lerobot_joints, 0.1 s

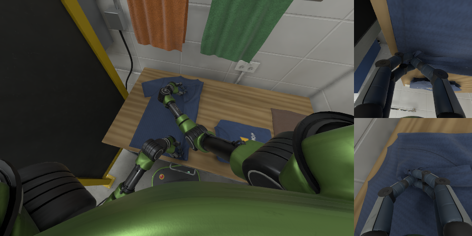R joints -24 27 63 -69 -56 -151, 713 -145 835, 29 -72 -63, -95 -12 -30, 0, tips 0 -4 145, 12 8 146, -12 8 146. L joints -43 -26 134 10 -64 -147, 242 -48 828, -25 -46 -85, 93 -37 -7, 0, tips 0 3 144, 12 -9 146, -12 1 143. Torso joints 563. Base. Head -8 62. Camera 96 -8 1550, 46 -7 -88, -14 -99 0
{"right_j1.pos": -24.4, "right_j2.pos": 27.3, "right_j3.pos": 63.5, "right_j4.pos": -68.7, "right_j5.pos": -56.1, "right_j6.pos": -151.1, "right_grip.pos": 0, "right_thumb_x.pos": 0.0, "right_thumb_y.pos": -4.2, "right_thumb_z.pos": 145.0, "right_index_x.pos": 11.5, "right_index_y.pos": 7.7, "right_index_z.pos": 146.3, "right_middle_x.pos": -11.5, "right_middle_y.pos": 8.2, "right_middle_z.pos": 145.9, "left_j1.pos": -43.1, "left_j2.pos": -26.1, "left_j3.pos": 134.4, "left_j4.pos": 9.8, "left_j5.pos": -63.6, "left_j6.pos": -146.6, "left_grip.pos": 0, "left_thumb_x.pos": 0.0, "left_thumb_y.pos": 3.4, "left_thumb_z.pos": 144.2, "left_index_x.pos": 11.5, "left_index_y.pos": -8.6, "left_index_z.pos": 146.2, "left_middle_x.pos": -11.5, "left_middle_y.pos": 0.7, "left_middle_z.pos": 142.8, "t1.pos": 562.9, "forward.pos": 0.0, "left.pos": 0.0, "turn_left.pos": 0.0, "pan.pos": -7.9, "tilt.pos": 61.9}

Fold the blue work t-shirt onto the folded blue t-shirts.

{"right_j1.pos": -24.4, "right_j2.pos": 27.4, "right_j3.pos": 63.5, "right_j4.pos": -68.7, "right_j5.pos": -56.1, "right_j6.pos": -151.2, "right_grip.pos": 0, "right_thumb_x.pos": 0.0, "right_thumb_y.pos": 16.3, "right_thumb_z.pos": 130.5, "right_index_x.pos": 11.5, "right_index_y.pos": -8.3, "right_index_z.pos": 136.8, "right_middle_x.pos": -11.5, "right_middle_y.pos": -7.4, "right_middle_z.pos": 137.4, "left_j1.pos": -43.2, "left_j2.pos": -26.0, "left_j3.pos": 134.3, "left_j4.pos": 9.7, "left_j5.pos": -63.6, "left_j6.pos": -146.5, "left_grip.pos": 0, "left_thumb_x.pos": 0.0, "left_thumb_y.pos": -15.6, "left_thumb_z.pos": 130.7, "left_index_x.pos": 11.5, "left_index_y.pos": 8.4, "left_index_z.pos": 136.7, "left_middle_x.pos": -11.5, "left_middle_y.pos": 6.7, "left_middle_z.pos": 137.8, "t1.pos": 562.9, "forward.pos": 0.0, "left.pos": 0.0, "turn_left.pos": 0.0, "pan.pos": -8.0, "tilt.pos": 61.9}
